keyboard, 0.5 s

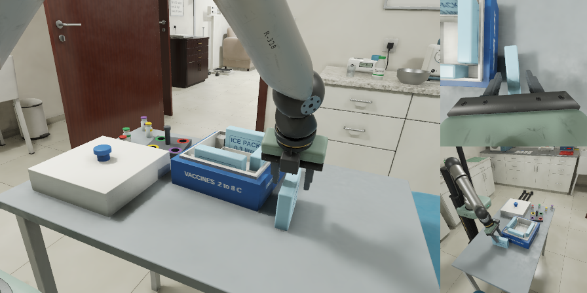R 157 304 527, 16 91 38, 93 0 -37, 53. Camera 1190, 1 40 91, 100 -3 0

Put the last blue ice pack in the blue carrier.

> f4 w1 x40
